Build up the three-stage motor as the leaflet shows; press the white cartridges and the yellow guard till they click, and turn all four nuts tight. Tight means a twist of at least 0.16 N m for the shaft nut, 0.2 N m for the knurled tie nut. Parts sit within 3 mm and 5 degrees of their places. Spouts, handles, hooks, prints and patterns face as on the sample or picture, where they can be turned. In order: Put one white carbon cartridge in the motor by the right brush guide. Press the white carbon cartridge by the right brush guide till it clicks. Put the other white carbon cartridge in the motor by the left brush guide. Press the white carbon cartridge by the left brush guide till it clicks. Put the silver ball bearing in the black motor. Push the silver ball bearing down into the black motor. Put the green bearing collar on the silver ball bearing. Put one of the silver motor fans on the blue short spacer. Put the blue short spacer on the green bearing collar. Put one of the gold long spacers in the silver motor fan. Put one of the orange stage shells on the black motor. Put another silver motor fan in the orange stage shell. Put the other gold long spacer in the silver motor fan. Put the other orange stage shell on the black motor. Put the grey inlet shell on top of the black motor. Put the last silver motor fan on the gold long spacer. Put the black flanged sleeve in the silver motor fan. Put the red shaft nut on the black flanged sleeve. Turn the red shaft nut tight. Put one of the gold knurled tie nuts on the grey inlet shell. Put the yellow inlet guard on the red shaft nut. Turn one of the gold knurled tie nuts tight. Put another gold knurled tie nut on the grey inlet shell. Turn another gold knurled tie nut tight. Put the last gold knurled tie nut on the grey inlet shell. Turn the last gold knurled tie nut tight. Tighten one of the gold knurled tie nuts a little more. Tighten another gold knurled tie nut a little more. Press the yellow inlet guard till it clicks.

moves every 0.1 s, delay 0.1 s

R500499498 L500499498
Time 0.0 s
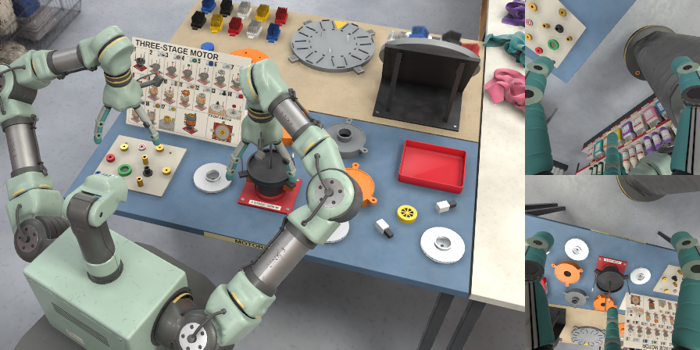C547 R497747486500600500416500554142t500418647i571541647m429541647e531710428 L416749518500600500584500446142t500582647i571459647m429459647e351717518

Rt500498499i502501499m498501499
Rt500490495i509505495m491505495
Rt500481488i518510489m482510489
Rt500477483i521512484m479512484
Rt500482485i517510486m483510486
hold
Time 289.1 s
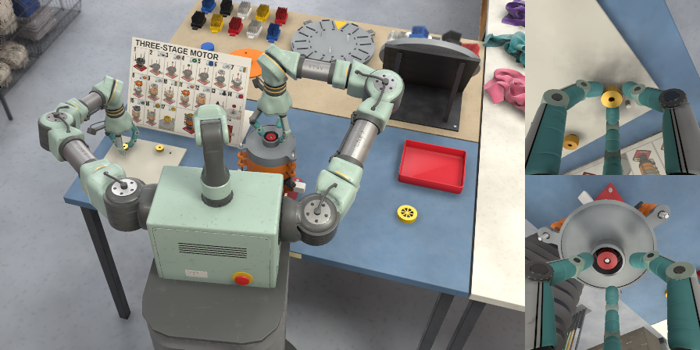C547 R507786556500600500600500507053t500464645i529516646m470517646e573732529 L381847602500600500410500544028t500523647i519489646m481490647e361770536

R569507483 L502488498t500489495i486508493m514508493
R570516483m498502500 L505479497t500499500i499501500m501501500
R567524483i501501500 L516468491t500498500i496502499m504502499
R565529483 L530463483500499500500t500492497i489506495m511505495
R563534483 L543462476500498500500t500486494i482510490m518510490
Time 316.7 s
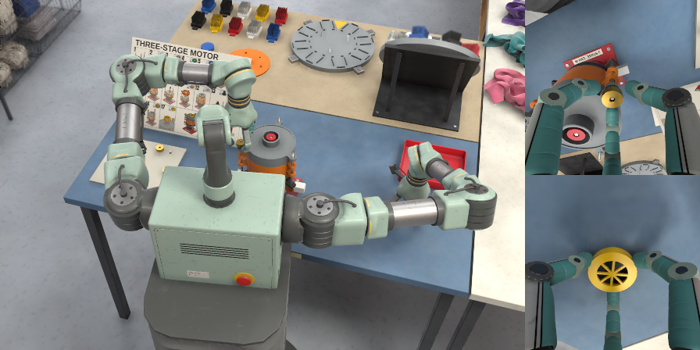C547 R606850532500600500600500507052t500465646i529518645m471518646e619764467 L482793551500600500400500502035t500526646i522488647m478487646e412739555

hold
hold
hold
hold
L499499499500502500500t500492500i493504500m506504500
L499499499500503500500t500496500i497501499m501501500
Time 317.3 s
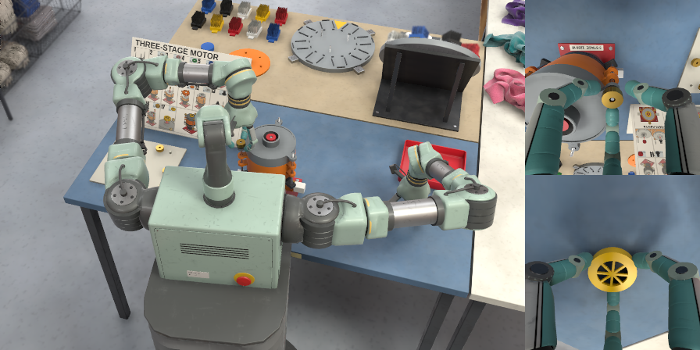C547 R606850532500600500600500507052t500465646i529518645m471518646e619764467 L482793551500600500403500476035t500526646i522488647m478487646e412741555

Rt501515495m522488490 L499499499500504500500t500492497i488507495m511506496
L498498499500506499500t500496500i496502500m503502500
L498498499500513499500i500500501m502501501
L498498499500524500500t500496499i495503498m505502498
Rt501516495i474487489m524488490 L499499499500542500500t500488494i483510490m516509491
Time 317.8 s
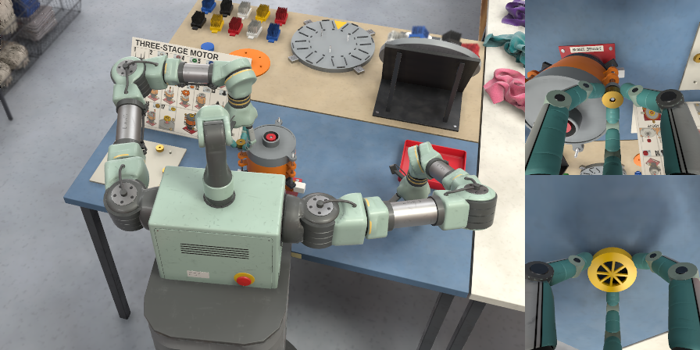C547 R606850532500600500600500507052t500465646i529518645m471517645e619764467 L482793551500600500401500483023t500519646i517490646m483490646e412741555

L499500499500559500500t500481489i475516482m525514483
L499499499500571500500
L499499499500577500500m523512485
L499498499500578500500
L499498499500578500500
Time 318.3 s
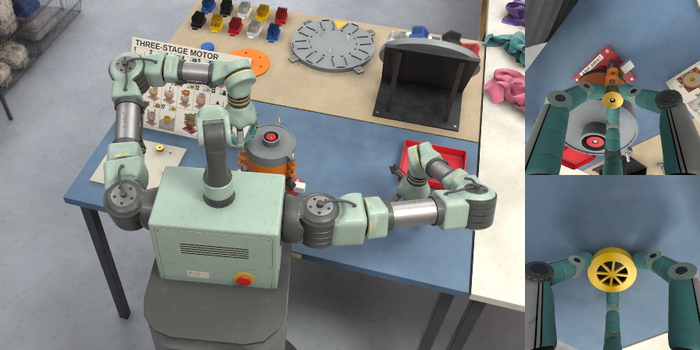C547 R606850532500600500600500507052t500465646i529518645m471517646e619764467 L482793551500600500424500565019t500517645i515491645m484492645e412735554

L499498499500578500500
L499498499500579500500
L499498498500579500500
L499498498500579500500
L498499498500578500500
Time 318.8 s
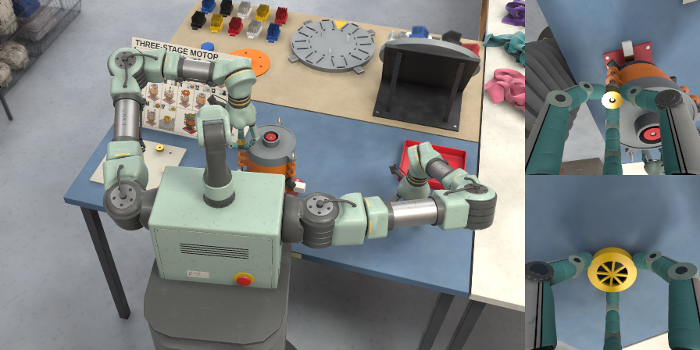C547 R606850532500600500600500507052t500465646i529518645m471517646e619764467 L482793551500600500512500599019t500517645i515491645m484492645e412731552

L498498499500578500500
L498498499500578500500
L498498499500579500500m524511485
L499499498500579500500
L498499499500579500500
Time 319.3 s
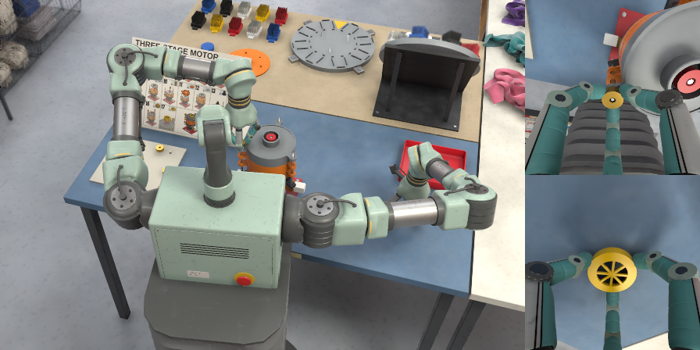C547 R607850532500600500600500507052t500465646i529518645m471517646e619764467 L482793551500600500593500536019t500517645i515491645m484492645e412727551

L498499499500578500500
L498498499500578500500
Rt501516495i475486489m524489490 L498498499500578500500
L498499499500579500500
L499499499500579500500
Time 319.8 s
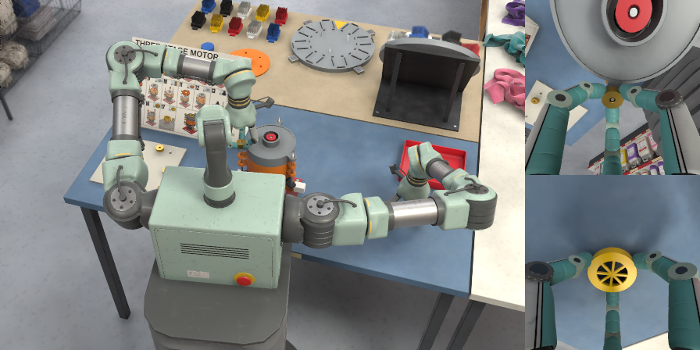C547 R606850532500600500600500507052t500465646i529518645m471517646e619764467 L482793551500600500575500434019t500517645i515492645m485491645e412725550

L499499499500579500500
L499499499500578500500
L498498499500578500500
L498498499500578500500
L498499499500575501500
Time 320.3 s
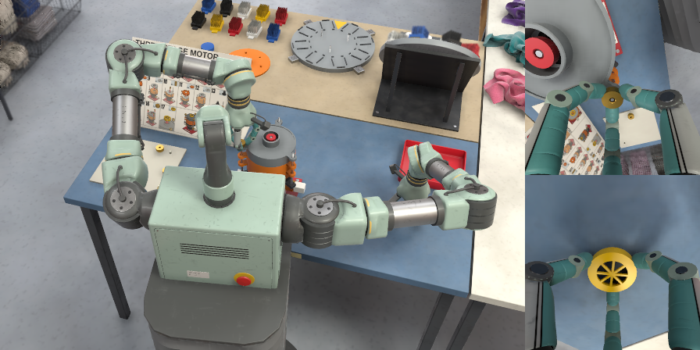C547 R606850532500600500600500507052t500465646i529518645m471518645e619764467 L482794551500600500465500406019t500517645i515492645m485491645e412723549

L499499499500555500500
hold
hold
hold
hold
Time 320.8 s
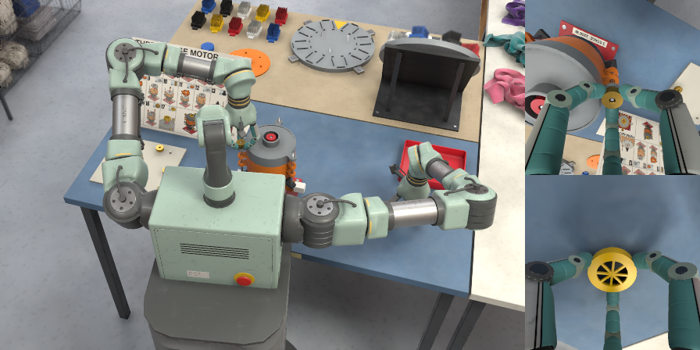C547 R606850532500600500600500507052t500465646i529518645m471518645e619764467 L482794551500600500419500441019t500517645i515492645m485491645e412722549

hold
Lt500491496i487507493m512506494
L498497499501499500500t500499500i499500500m501500500
L498488499t500502500i501499500m499499500
L497478499t500503500i502499500m498499500
L492472504500490500500t500504499i502499499m497499499
L484473509500477500500t500507500i506497500m493497500
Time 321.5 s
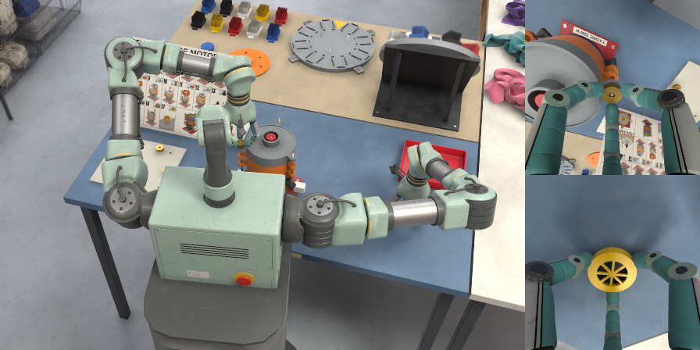C547 R606850532500600500600500507052t500465646i529518645m471518645e619764467 L482790551500600501419500441024t500520645i518490646m483490645e412721548

L476487515500461500500t500507501i507496501m493496501
L471500518500450500500t500506501m494497501
L470512519500444500500t500504501m496498501
L470518519500441500500
L471520519500441500500i501499501
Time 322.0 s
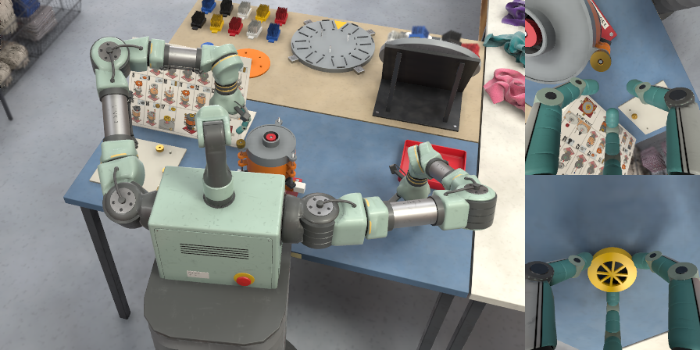C547 R606850532500600500600500507052t500465646i529518645m471518645e619764467 L472787557500600500465500406041t500529646i524486646m476486646e404719546

L471520519500440500500i501499500
L471520518500440500500i501499500
L471520518501440500500
L471521518501440500500
L471521519501440500500
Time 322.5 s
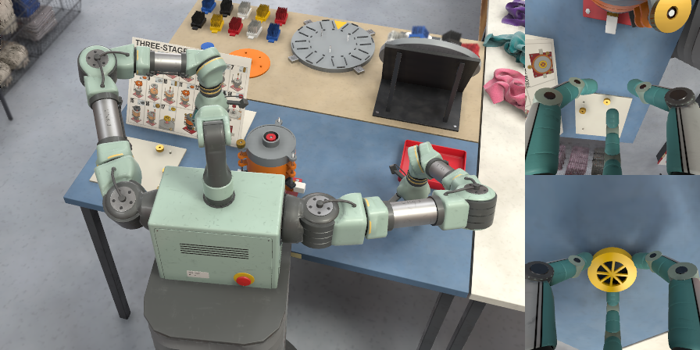C547 R606850532500600500600500507052t500465646i529518645m471518645e619764467 L461796565500600500546500411042t500529646i525485646m475485646e394726547

L471521519500440500500
L471520519500440500500
L471520518500440500500
L471520518501440500500
L471520518501440500500
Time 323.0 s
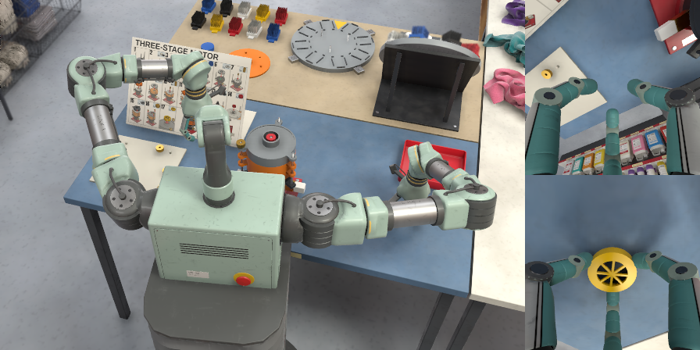C547 R606850532500600500600500507052t500465646i529518645m471518645e619764467 L450805573500600499597500475043t500529646i526485647m475485646e386734547

L471520518501440500500
L472520519500440500500
L471521519500440500500
L472520519500440500500
L471521518501440500500
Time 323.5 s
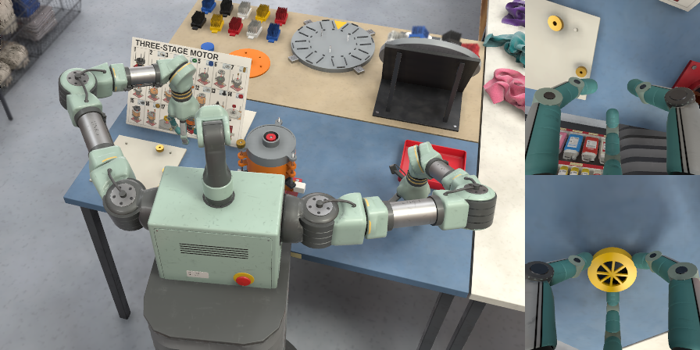C547 R606850532500600500600500507052t500465646i529518645m471518645e619764467 L437815582500600499578500563043t500529646i526485647m475485646e377744546

L471520518501440500500
L471520518501440500500
L471520519500441500500
L471520519500441500500
L472520519500441500500
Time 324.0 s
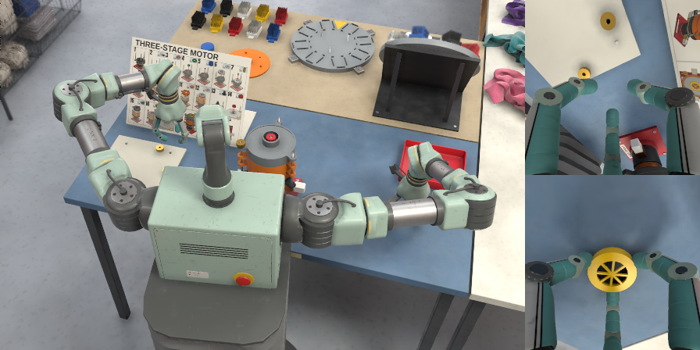C547 R606850532500600500600500507052t500465646i529518645m471518645e619764467 L427822589500600500514500599043t500529646i526485647m475485646e373751545

L472521518501440500500
L471521518501440500500
L472520518501440500500
L474518516500440500500
L478515514500443500500
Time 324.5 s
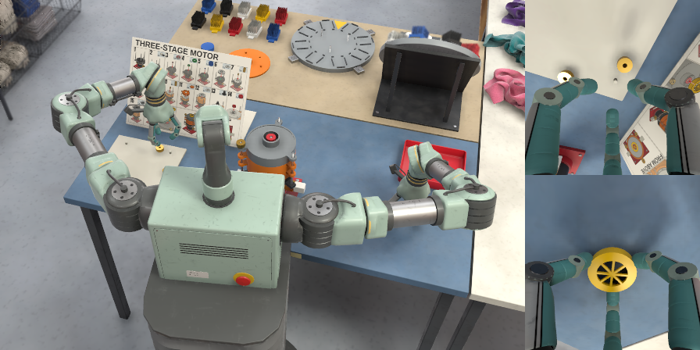C547 R606850532500600500600500507052t500465646i529518645m471518645e619764467 L415832597500600500430500571043t500529646i526485647m475485646e370761543

L485510508500459500500
L492504504500477500500
hold
hold
hold
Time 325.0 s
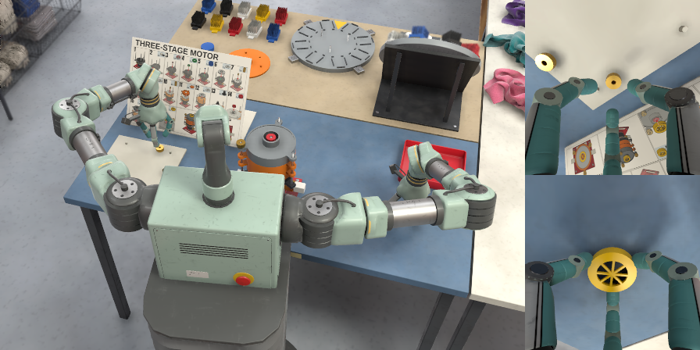C547 R606850532500600500600500507052t500465646i529518645m471518645e619764467 L411834600500600500409500541043t500529646i526485647m475485646e370764543

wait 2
L499508500
L500518501
L500528501
L501531502
L500527501
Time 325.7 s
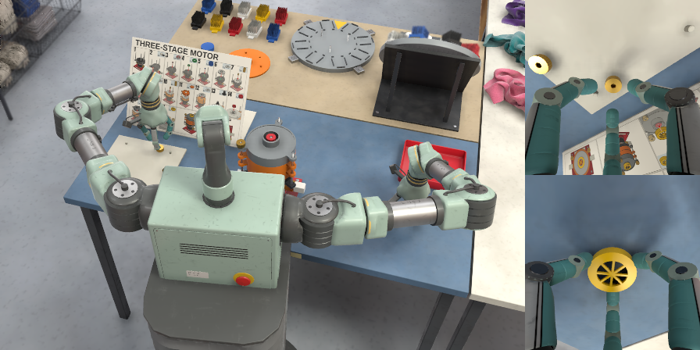C547 R606850532500600500600500507052t500465646i529518645m471518645e619764467 L411840600500600500409500541043t500529646i526485647m475485646e371768544

L500520500
L499511499
hold
hold
hold
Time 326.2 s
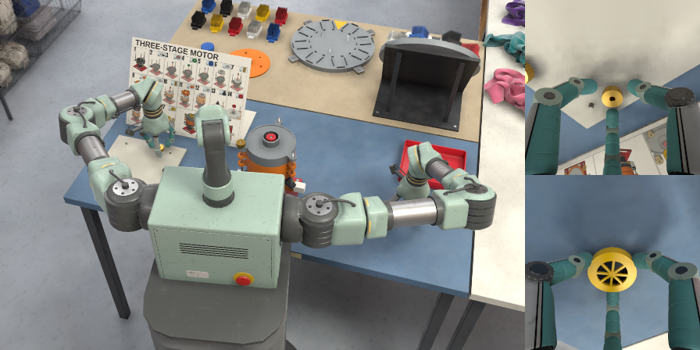C547 R606850532500600500600500507052t500465646i529518645m471518645e619764467 L411847601500600500409500541043t500529646i526485647m475485646e372771544

L499499499500499500500t500496500i497502500m503502500
Lt500489500i490506500m509505500
Lt500496499i495503499m505503499
L500499499501499500500t500498500i498501500m501501500
Lt500497500i496502500m503502500
Lt500496501i497502501
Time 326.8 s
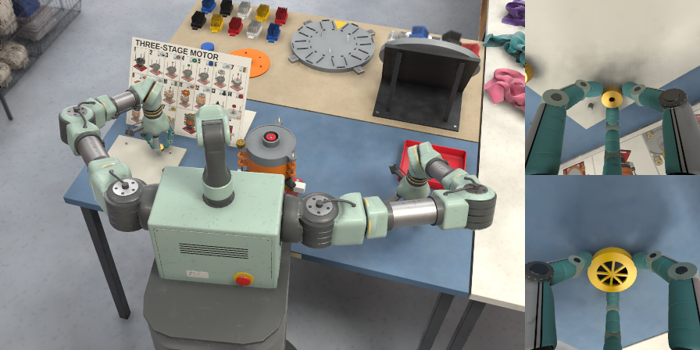C547 R606850532500600500600500507052t500465646i529518645m471518645e619764467 L411847601500600500409500540030t500523646i519489646m480489646e372771544

L499499499500500500500t500496500i496502500
L499497499t500497499i496502498m503502499
L499489498t500493497i490506495m509505496
L502478497500501500500t500490495i487508493m512507494
L513465491t500491496i489507494
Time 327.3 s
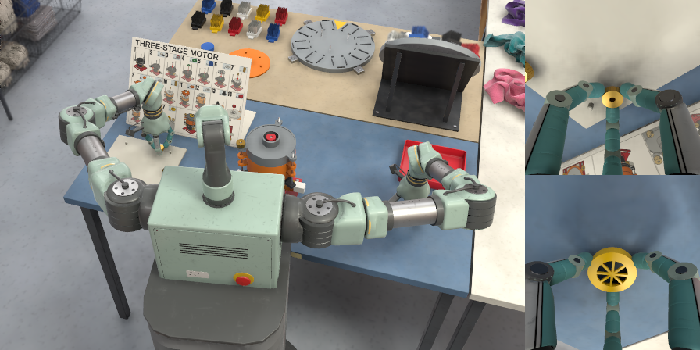C547 R606850532500600500600500507052t500465646i529518645m471518645e619764467 L412846601500600500408500540021t500519646i516491646m483491646e372770544

L526457484
L539454476500500500500i488506494
L545454472500499500500t500490495i487507493m512507493
L548455470t500489495i485508492m514508492
L548456470t500488494i484509491m515509491
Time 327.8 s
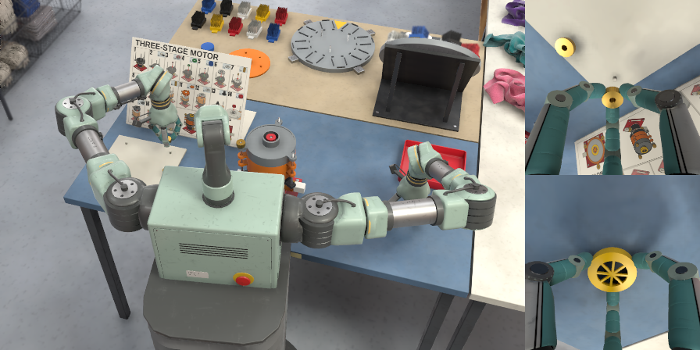C547 R606850532500600500600500507052t500465646i529518645m471518645e619764467 L422831595500600501409500541020t500518646i516491646m484491646e373763545

L549456470499499500500t500487494i483510490m516509491
L549456470
L549456470i482510490m516510491
L548456470500499500500
L548456470
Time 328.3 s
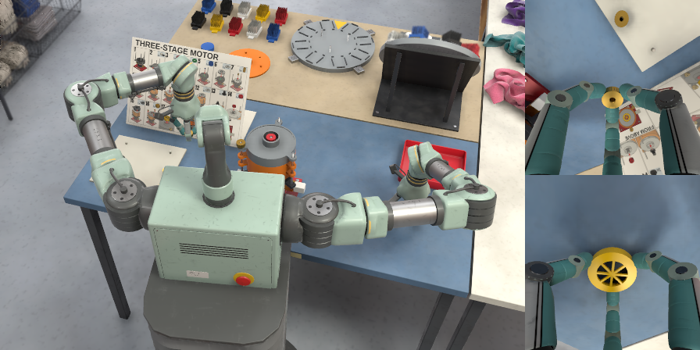C547 R606850532500600500600500507052t500465646i529518645m471518645e619764467 L444812582500600500408500539020t500518646i516491646m484491645e383752550

L548456470500498499500
L548456470
L548457470
L550460469500499500500i483509491m516509491
L552463468
